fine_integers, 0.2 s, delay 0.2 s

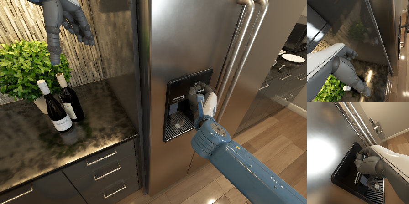R 779 -210 275, 65 71 -28, 74 -68 0, 0, tips 47 111 134, 40 156 172, 8 57 91, -14 54 84, -31 53 77. L 624 149 491, 0 0 -100, -100 0 0, 136, tips 21 16 175, 30 -148 177, 6 -149 178, -18 -150 173, -40 -147 146. Camera 232 -220 676, 74 20 -64, 28 -96 1
77924,-21014,27519,-19994,-8774,-15036,0,4670,11075,13393,3962,15636,17222,755,5680,9124,-1389,5382,8356,-3137,5295,7702,62444,14918,49053,22238,-22190,-47,13630,2148,1555,17527,2990,-14849,17696,570,-14905,17790,-1772,-14987,17263,-3980,-14710,14581

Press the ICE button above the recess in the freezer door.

78482,-20494,27413,-19919,-8915,-14936,0,4669,11067,13389,4109,15572,17246,752,5682,9112,-1393,5399,8353,-3117,5290,7697,62559,15043,48997,22245,-22173,-32,13630,2148,1555,17527,2990,-14850,17696,570,-14906,17790,-1772,-14987,17263,-3980,-14710,14581
